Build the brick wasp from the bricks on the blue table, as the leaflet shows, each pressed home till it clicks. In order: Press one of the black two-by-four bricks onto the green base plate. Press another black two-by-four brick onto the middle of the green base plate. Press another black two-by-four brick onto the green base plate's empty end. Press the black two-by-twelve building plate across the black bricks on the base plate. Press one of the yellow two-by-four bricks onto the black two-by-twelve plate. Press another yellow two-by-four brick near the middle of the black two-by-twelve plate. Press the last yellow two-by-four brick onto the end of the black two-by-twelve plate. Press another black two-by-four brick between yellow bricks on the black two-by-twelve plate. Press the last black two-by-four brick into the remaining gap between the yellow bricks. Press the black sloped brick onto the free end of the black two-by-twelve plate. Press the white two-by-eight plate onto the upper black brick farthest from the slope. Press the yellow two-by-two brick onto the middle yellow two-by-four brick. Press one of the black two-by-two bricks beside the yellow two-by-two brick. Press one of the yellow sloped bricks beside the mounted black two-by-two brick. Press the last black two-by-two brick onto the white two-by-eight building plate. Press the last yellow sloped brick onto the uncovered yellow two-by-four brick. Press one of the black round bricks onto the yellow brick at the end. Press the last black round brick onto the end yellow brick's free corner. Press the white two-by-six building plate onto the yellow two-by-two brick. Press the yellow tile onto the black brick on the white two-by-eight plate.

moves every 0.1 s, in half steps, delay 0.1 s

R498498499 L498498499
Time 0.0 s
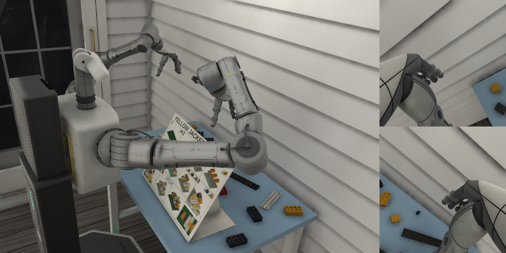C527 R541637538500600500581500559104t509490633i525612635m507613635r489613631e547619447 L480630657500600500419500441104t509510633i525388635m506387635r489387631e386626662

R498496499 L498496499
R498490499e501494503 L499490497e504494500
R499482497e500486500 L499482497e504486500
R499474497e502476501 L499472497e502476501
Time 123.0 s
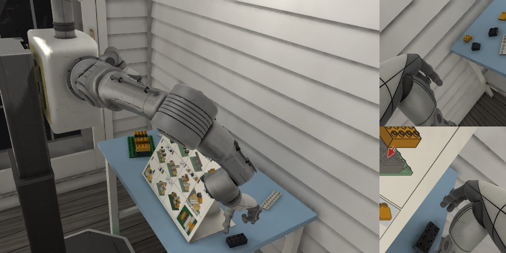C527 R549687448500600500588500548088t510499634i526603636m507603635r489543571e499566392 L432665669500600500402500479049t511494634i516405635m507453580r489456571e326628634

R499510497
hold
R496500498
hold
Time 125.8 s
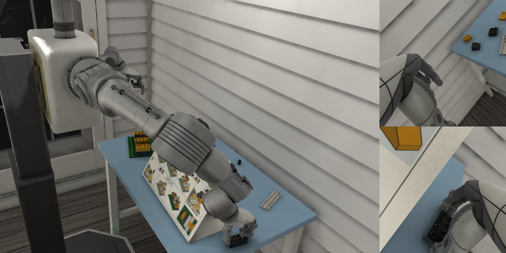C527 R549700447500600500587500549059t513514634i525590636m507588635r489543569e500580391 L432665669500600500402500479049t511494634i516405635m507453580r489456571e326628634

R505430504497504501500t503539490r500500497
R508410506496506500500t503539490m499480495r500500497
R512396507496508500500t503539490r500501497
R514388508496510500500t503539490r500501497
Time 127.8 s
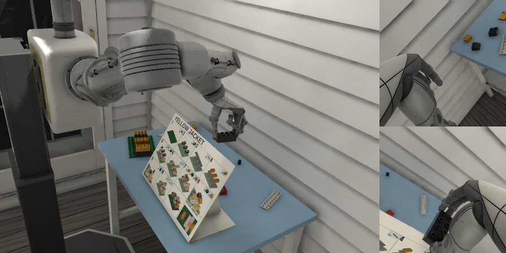C527 R532619479498600495591504541058t513514634i526590635m507588635r488547560e486541391 L432665669500600500402500479049t511494634i516405635m507453580r489456571e326628635

R437494595500490506500t503539490i497479497e627604565
R436494597500492506500t504539490
R436496597500492506500t503539490
R436500597500490506500t503539490
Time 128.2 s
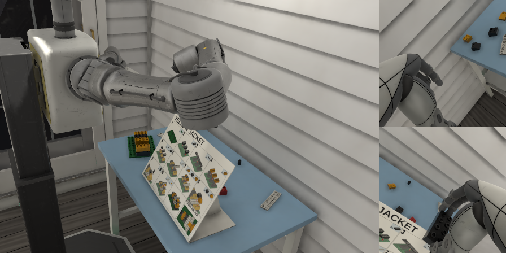C527 R519617499494600495588508547058t513514634i525590635m507588635r488547560e510561403 L432665669500600500402500479049t511494634i516405635m507453580r489456571e326627634

R436502597498490506500t503539490e599546653
R435504596498492504500t503539490
R435506596499492502500t503539490
R433510596502492501500t503539490e546514668
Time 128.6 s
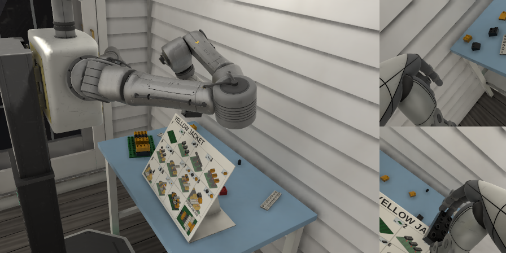C527 R506618519490599493585512552058t513514634i525590635m507588635r488547560e531572433 L432665669500600500402500479049t511494634i516405635m507453580r489456571e326627634

R433512594502494501500t503539490e527476660
R436512593502496501500t503539490e510456653
R434510592t503539490e496450652
R436510593503500499500t503539489e484456649
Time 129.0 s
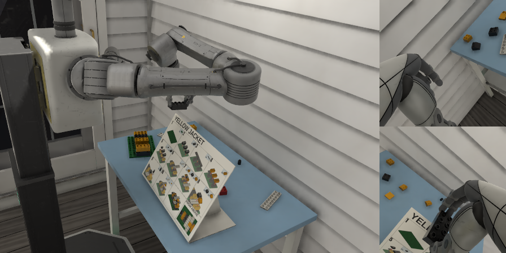C527 R493621539490599493582512555058t513514634i525590635m507588635r488547560e538570467 L432666669500600500402500479049t511494634i516405635m507453580r489456571e326627634

R436510593504502500500t503539489e472460642
R436510593506506500500t503539490e465468633
R435508590506508500500t502539490e457478627
R433508589506510500500t502539490e448478621
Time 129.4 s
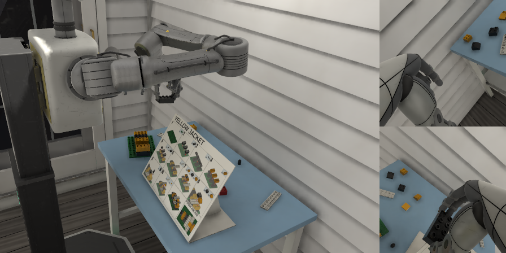C527 R480623559491599494583511554058t513515634i525590635m507588635r488547560e533561497 L432666669500600500402500479049t511494634i516405635m507453580r489456571e326628634

R434518587506512500500t502539490e442488615
R436532582508514501500t502539490
R443556570508514501500t502539490
R456578555508516501500t502539490
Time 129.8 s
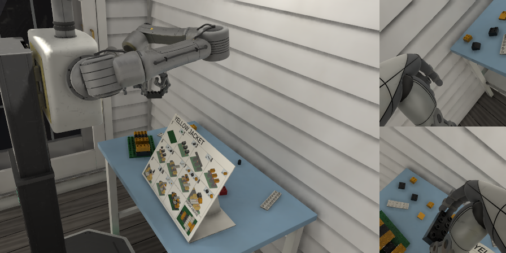C527 R466627578491600499588509547058t513514634i525590635m507588635r488547560e521559522 L432665669500600500402500479049t511494634i516405635m507453580r489456571e326627634

R468596535508516501500t502539489i499479497
R480606518508516501500t502539489
R486610503506516500500t502539490
R490612494503516497500t502539490
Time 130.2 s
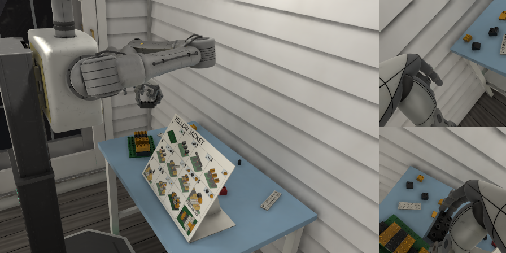C527 R459646587490599504592507537058t513515634i525590635m507588635r488547560e512572534 L432665669500600500402500479049t511494634i516405635m507453580r489456571e326627634

R486608486499516493500t502539490e466586525
R482602482496516490500t502539489
R481590479494512489500t501539489
R485578483493510491500t501539489
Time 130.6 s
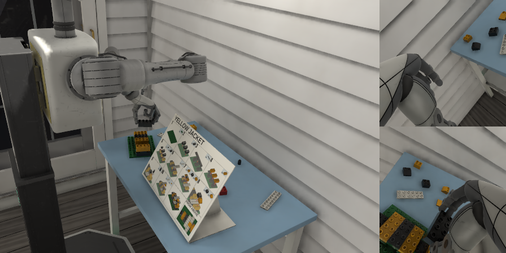C527 R457669585495600504596504526058t513515634i525590635m507588635r488547560e506589540 L432665669500600500402500479049t511494634i516405635m507453580r489456571e326627634

R490560487496506494500t501539489
R495544491497504497500t501539490e486546498
R496524494t501539490e494536493
R498510495t501539490
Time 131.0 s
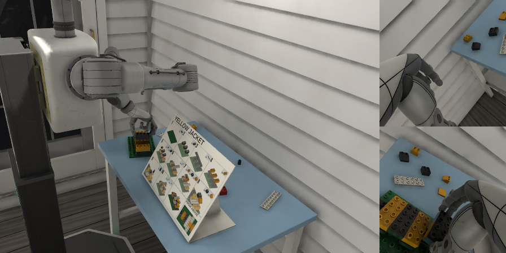C527 R454682583500600501598500521058t513515634i525590635m507588635r488547560e500599542 L432665669500600500402500479049t511494634i516405635m507453580r489456571e326628634

R499502497t501539489
Rt501539489m500481495
Rt501539490
Rt501539490
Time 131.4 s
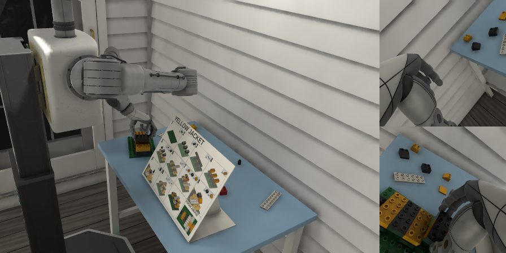C527 R454684583500600500598500521058t513515634i525590635m507588635r488547560e499602541 L432665669500600500402500479049t511494634i516405635m507453580r489456571e326627634

Rt501539489
Rt501539489
R500496496t501539489
Rt501539490
R500498496t501539490
Rt501539490
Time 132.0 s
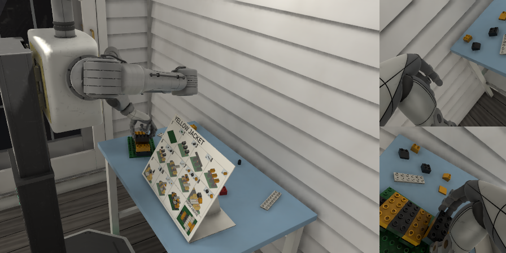C527 R454684582500600500598500521058t513515634i526590635m508588635r488547560e500601541 L432665669500600500402500479049t511494634i516405635m507453580r489456571e326627634

Rt501539489
Rt501539489
R499500497504496500500t501539490
R500504496510490502500t501539490
R500506494514486502500t501539490
R499508491516486502500t501539489
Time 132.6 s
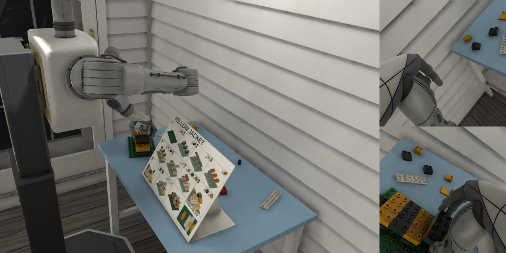C527 R454685582499600504597500525058t513515634i526590635m508588635r488547560e500601541 L432665669500600500402500479049t511494634i516405635m507453580r489456571e326627634

R499508493514488503500t501539489
R498510495510494502500t501539490
R501508498t501539490
R499506497t501539490
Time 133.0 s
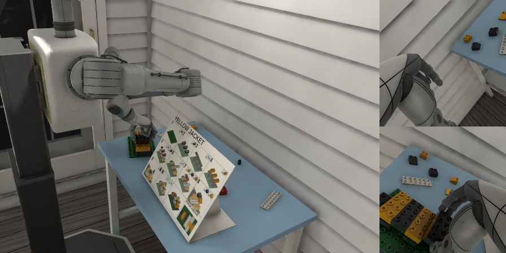C527 R454687582497599513595498532058t513515634i526590635m508588635r488547560e503601539 L432665669500600500402500479049t511494634i516405635m507453580r489456571e326627634

R500502496t501539490
R501500492t501539490
Rt501539490
R500500496498500499500t501539490
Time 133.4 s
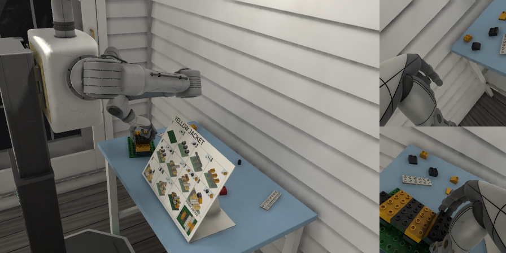C527 R454688581498599513595498532058t513515634i526590635m508588635r488547560e503602539 L432665669500600500402500479049t511494634i516405635m507453580r489456571e326627634

R498504499492500499500t501539490
R499508502486500497500t501539490
R498510504484500496500t501539490
R497510503484500498500t501539490
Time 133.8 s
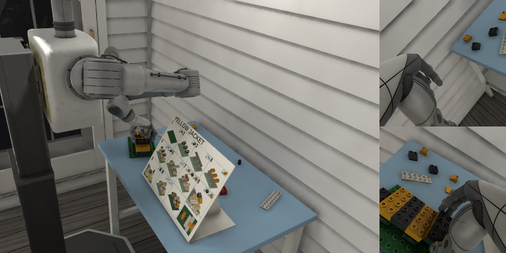C527 R455689581499600506595499532058t513515634i526590635m508588635r488547560e502602539 L432665669500600500402500479049t511494634i516405635m507453580r489456571e326627634

R497510501487500499500t501539490
R500508500t501539490
R499504497t501539490e499510497
R497502497t501539490e500516494
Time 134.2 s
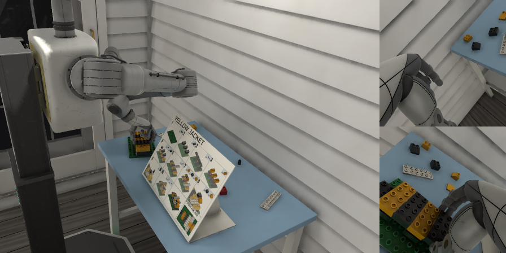C527 R454691582500600499595500532058t513515634i526590635m508588635r488547560e499603541 L432665669500600500402500479049t511494634i516405635m507453580r489456571e326627634

R497502497t501539490e501518492
R499506497t501539490
R499512497t501539490
R501518498t501539490m499481496e497524492
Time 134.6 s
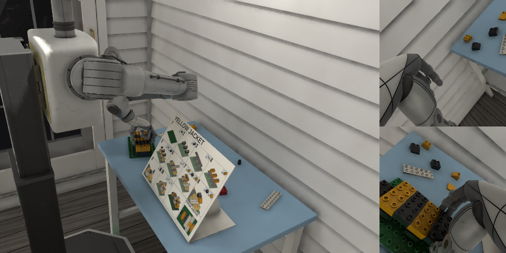C527 R454692582500600499595500532058t513514634i525590635m508588635r488547560e500606540 L432665669500600500402500479049t511494634i516405635m507453580r489456571e326627634

R501520498t501539490e497528490
Rt504539490m499481495e499520493
R501512498t504539490
R501506498t504539490
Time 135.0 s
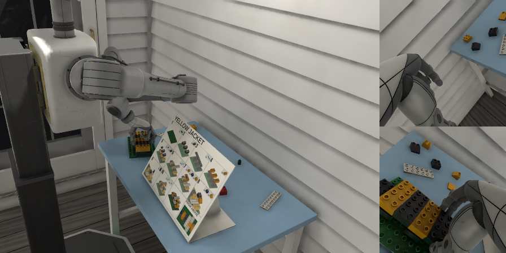C527 R454693582500600500595500532058t513514634i525589635m507588635r488547560e500608539 L432665669500600500402500479049t511494634i516405635m507453580r489456571e326628634

R499504497t504540490
Rt504540490
Rt504540490
Rt504540490
Rt504540490
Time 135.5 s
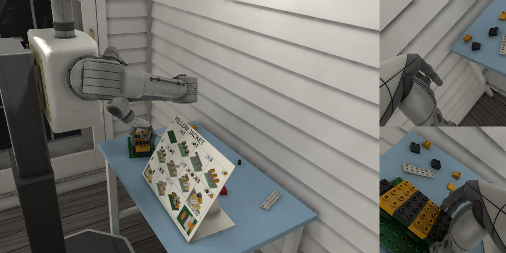C527 R454692582500600499595500532058t513514634i525589635m507588635r488547560e500608539 L432665669500600500402500479049t511494634i516405635m507453580r489456571e326628634

R499502497t501521497i499490499m499490498 L509502493500502500500t500496500i500503500
R499500497t500500499i500499500m500499500 L528506485500506500500t501493500i500506500
R501498498t500499500i500501500m500501500 L550514477500512500500t501495500i501504500
R501494498 L569518470500520500500t501496500i501505500
R501482498t500501500i500501500m500501500 L584524463500526500500t500496500i500505500
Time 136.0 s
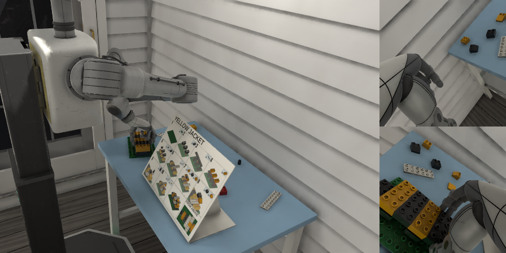C527 R454692582500600499595500532062t512512633i525591635m507589635r488547560e500608539 L437667667500600500401500483042t512489634i516410635m507453580r489456571e330629636

R499464497501498498500t500501500i500501500m500501500 L595526457500532500500
R507444499501494498500t499496500i500505500m500504500 L599528454501536498500t501497500
R520428499500488500500t499492500i500508500m500508500r500498505 L601528455501538498500t500495500i501507500e601526518
R546428504500480500500t499494500i500506500r501497507 L601528455501540498500t500502500i500501500e607526514
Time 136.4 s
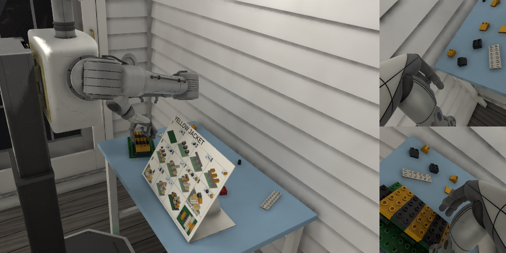C527 R455686582501600500594500533065t512511634i525593635m507591635r488547560e501603539 L456673659499600500400499505036t513485634i516414635m507453580r489456571e347633642

R575438507500474500500i500502500m500503500r501497507 L603528454500540500500t500500501i500499500
R598458508500472500500i500499500m500499500r500499506e576432436 L599530454500538500500t500501500
R608474510500470500500t500501500i500498500e575446423 L596528455499534497500t500499500
R611488509500466500500i500497500r500500503e568450418 L588526460499528497500i500499500
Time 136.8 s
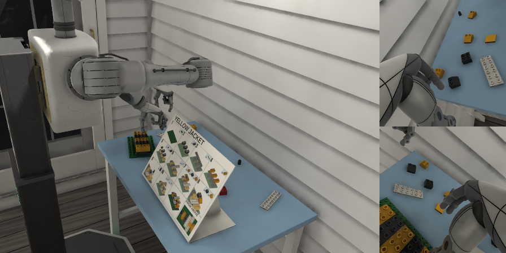C527 R469674584501600500587500549076t511505634i525598635m507597635r489544568e514588531 L477680651499600500405499533035t513485634i516415636m507453580r489456571e369637645

R611494509500464500500e560454417 L576522467501522498500
R611496504502464501500 L556522473501516498500
R613492494502464501500 L534526481501510498500
R609486478502462501500 L515522491
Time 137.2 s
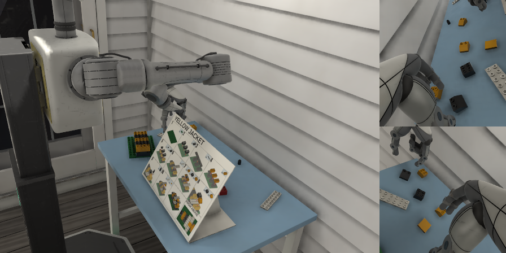C527 R491672586501600499573500569074t511506634i525595635m507596635r489544571e526579515 L493686644499600500412500548034t513484634i516414636m507453580r489456571e387639643

R603478460502462501500 L505512493
R590472440502464501500
R577466423500466500500 L499498497
R564466414500468500500
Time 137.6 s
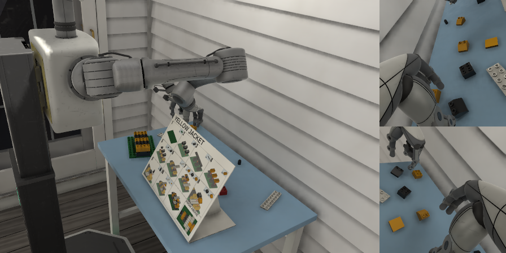C527 R513668579501600500552500586073t511506634i525595635m507596635r489544571e534568494 L495689643500600500413500550034t513484634i516414636m507453580r489456571e389640642

R554466410500470500500e502434410
R545474412499474502500e495438427
R538486423499480502500e492446447
R531502439499486502500
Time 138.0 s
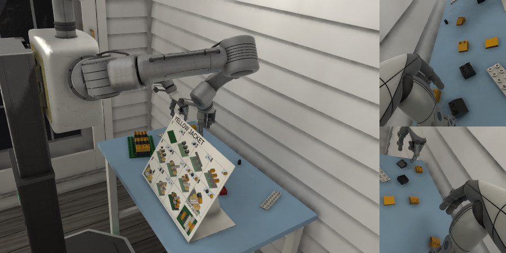C527 R524662562501600500532499595073t511506634i525595635m507596635r489544571e536555474 L495689643500600500413500550034t513484634i516414636m507453580r489456571e389640642

R521520459499490502500
R510522476499494502500
R500514489
L498498499
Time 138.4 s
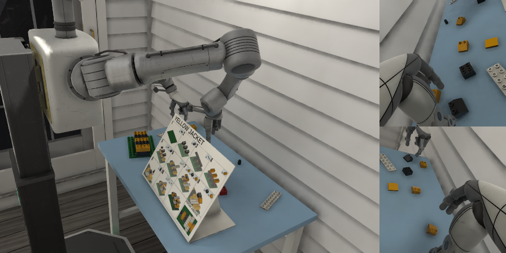C527 R530664552500600501524499597073t511506634i525595635m507596635r489544571e535552468 L495689643500600500413500550034t513484634i516414636m507453580r489456571e389640642

R496500498
hold
hold
hold
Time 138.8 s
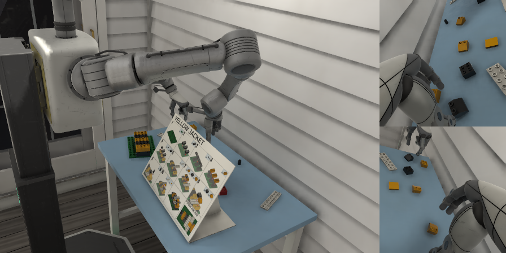C527 R530665552500600500524500597073t511506634i525595635m507596635r489544571e535552468 L495689643500600500413500550034t513484634i516414636m507453580r489456571e389640642

R496500498
hold
R496500498
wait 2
L498514499t501497500i500504500
L498532499t501496500i500505500
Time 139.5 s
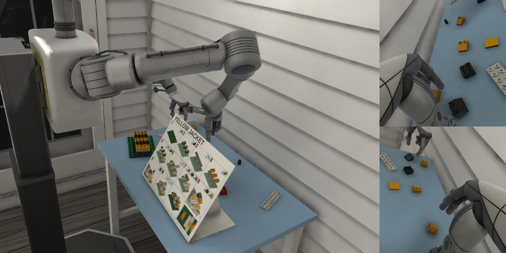C527 R529665552500600500524500597073t511506634i525595635m507596635r489544571e535552468 L495689643500600500413500550034t513484634i516414636m507453580r489456571e389640642

L499542497i500505500
L499542497t501497500i500505500
L499534497t501497500i500505500
L498524499t501497500i500505500
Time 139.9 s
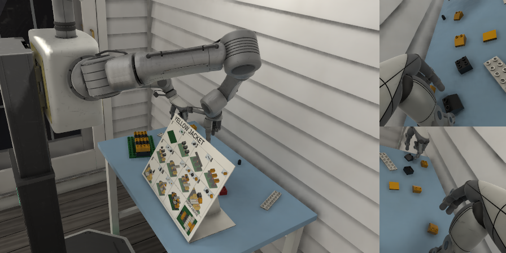C527 R529665552500600500524500597073t511506634i525595635m507596635r489544571e535552468 L496697643500600499413500550028t514480634i516420636m507453580r489456571e390643640

L499510497t501496500i500505500
Lt501496500i500506500
Lt501496500i500506500
L498498499t501496500i500506500
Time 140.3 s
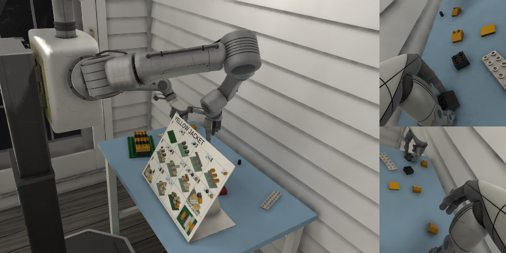C527 R529665552500600500524500597073t511506634i525595635m507596635r489544571e535552468 L495700643500600500413500550020t514476634i517426636m507453580r489456571e390644639

Lt501496500i500506500
L498496499t501493499i501508498
L499478497500504500500t501479494i503522492m500500497r500500498
L497458490500510500500t504466488i506533485r500500497
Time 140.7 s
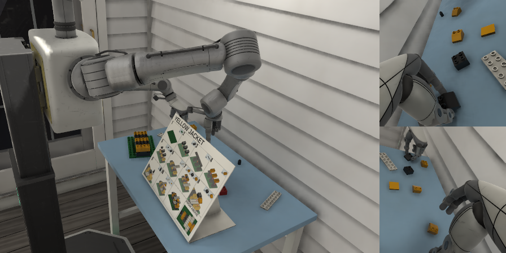C527 R529665552500600500524500597073t511506634i525595635m507596635r489544571e535552468 L495700643500600500413500550016t514474634i517430636m507453580r489456571e390644639

L488452467502528501500t504463485i506534483m500500497r500500497
L478462439500546500500t504462485i507536483m500500497r500500497
L475476425500558500500t504462485m500500497r500500497
L477486426500562500500t504463485m500500497r500500497
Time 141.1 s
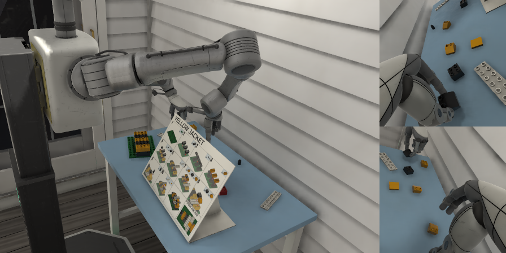C527 R529665552500600500524500597073t511506634i525595635m507596635r489544571e535552468 L493692637500600501424500565014t515472634i517432635m507453576r489456567e390640642

L477494430499564502500t504463485m500500497r500499497
L477498430497564501500t504463485i507537482m500500497r500499497
L477500430497564501500t504463485m500500497r500499497
L477500430499564502500t504463485m500500497
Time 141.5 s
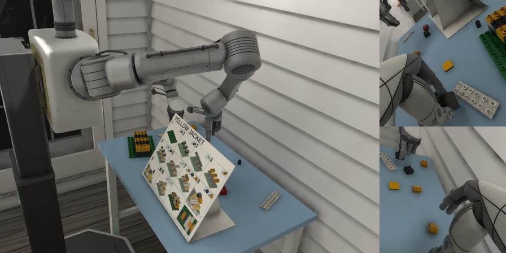C527 R529665552500600500524500597073t511506634i525595635m507596635r489544571e535552468 L489691622500600501459500591014t515472634i517431636m507452572r489456563e394638643

L477502430499566502500t504463485m500500497r500499498
L478504428499564502500t504463485m500499498
L477508426499558502500t504463485m500499498r500498499
L478512428499552502500t503463485
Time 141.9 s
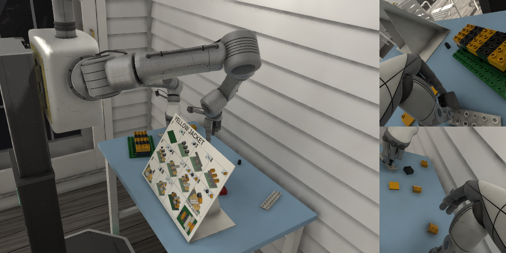C527 R529665552500600500524500597073t511506634i525595635m507596635r489544571e535552468 L484692608500600500503500600014t515472634i516431635m507452569r489454561e402637642

L482522449499536502500t503463485
L490528472500520500500t503463485
L494528489t503463485
L497520497t503463485
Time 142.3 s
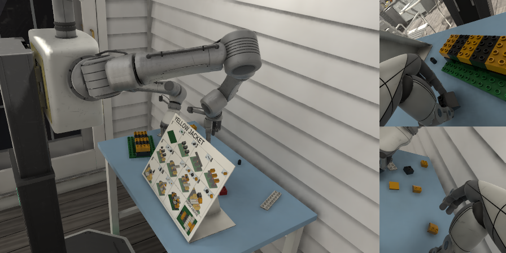C527 R529665552500600500524500597073t511506634i525595635m507596635r489544571e535552468 L481696598500600501529500596015t515472634i516431635m507451567r489453560e408639638

L498512499t503463485
L498508499t503463485
L498506499t503463485
L500504500t503463485
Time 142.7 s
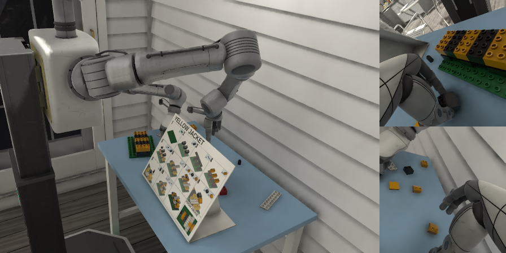C527 R529665552500600500524500597073t511506634i525595635m507596635r489544571e535552468 L481700597500600500530500595015t515472634i516431635m507451567r489453560e408640637

Lt503463485
L498500499t503463485
Lt503463485
Lt503463485
Lt502471490i505529488
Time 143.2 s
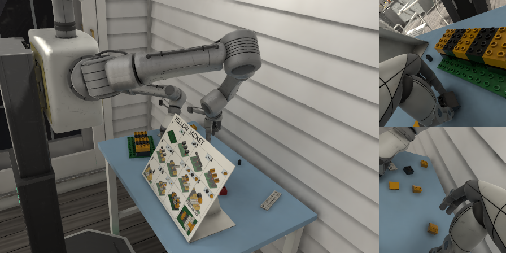C527 R529665552500600500524500597073t511506634i525595635m507596635r489544571e535552468 L481700597500600500530500595015t515472634i516431635m507451567r489453560e408641637

L498498499t501490498i502510497
Lt500501500i499500500
Li497499500
Li499500500
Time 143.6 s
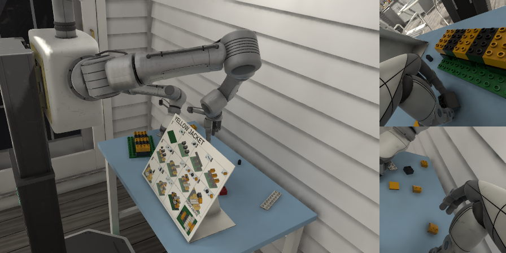C527 R529665552500600500524500597073t511506634i525595635m507596635r489544571e535553468 L481700597500600500530500595017t514474634i517430636m507451567r489453560e408640637

Lt500500499i499500500
Lt500502499i499498499
Lt499505500i499492499m500501503r500501503
Lt499508500i500488499m500501505r500503506
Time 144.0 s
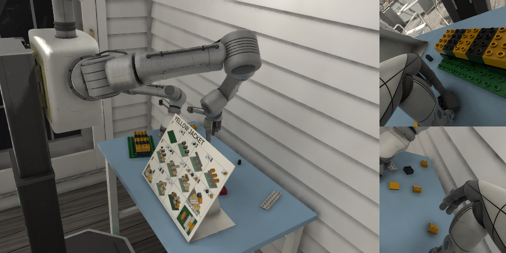C527 R529665552500600500524500597073t511506634i525595635m507596635r489544571e535552468 L481700597500600500530500595020t514476633i516428635m507451567r489453560e408640637

Lt498508500i500488500m500501506r500503507
Lt499506500m500500507r500502507
Lt499502500m500500507
Lm500500506r500500503
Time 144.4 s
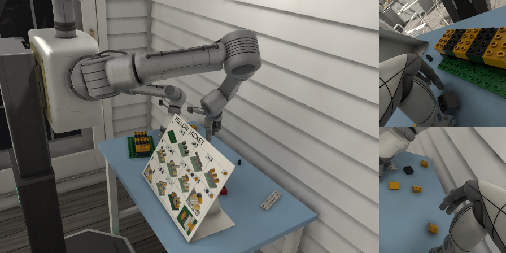C527 R529665552500600500524500597073t511506634i525595635m507596635r489544571e535552468 L481700597500600500530500595034t513485634i516415635m507453576r489457569e408640637

hold
Lr500500501
L498496499
L498490499
L498476499500498500500
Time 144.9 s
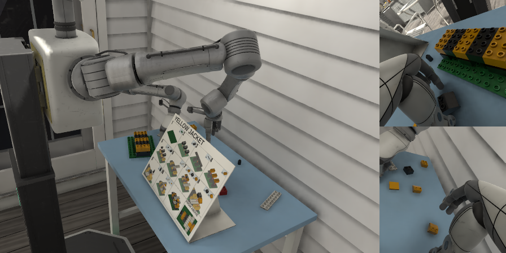C527 R529665552500600500524500597073t511506634i525595635m507596635r489544571e535552468 L481700597500600500530500595034t513484634i516415635m507453580r489457571e408640637

L498460499499492502500
L500448500500472504500
L500442500501452507500
L498442499501440509500
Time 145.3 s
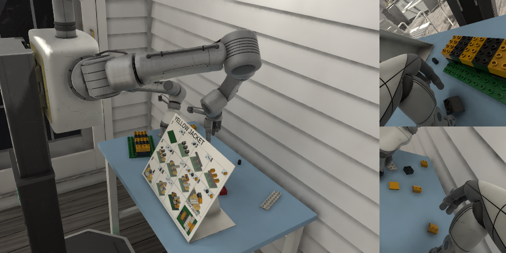C527 R529665552500600500524500597073t511506634i525595635m507596635r489544571e535552468 L481693597499600500522500598034t513484634i516415635m507453580r489457571e406639639

L497446501499438508500
L500450500497438507500
L500454500497440507500e462510502
L500456500497440507500
